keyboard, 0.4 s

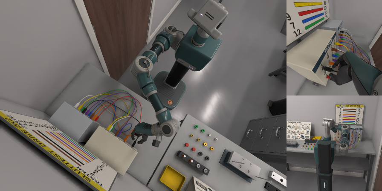R 17 826 4, -27 81 -52, -83 8 55, 9, tips 15 30 124, 15 65 126, 6 43 74, -10 40 66, -21 39 60. Base. Camera 1003, 6 95 29, 100 -6 0

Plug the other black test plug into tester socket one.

> d3 f1 w4
